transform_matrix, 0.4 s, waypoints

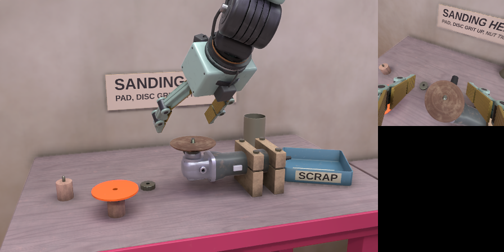R 678 -488 199, 18 -69 -70, -97 -26 1, 131. Camera 891 392 437, -23 -93 -27, -97 25 -1
matrix: 0.188 -0.966 0.176 0.678 -0.674 -0.257 -0.692 -0.488 0.714 0.011 -0.700 0.199; gripper: 0.131

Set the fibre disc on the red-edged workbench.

matrix: 0.126 -0.979 0.159 0.657 -0.602 -0.203 -0.773 -0.481 0.789 0.001 -0.615 0.159
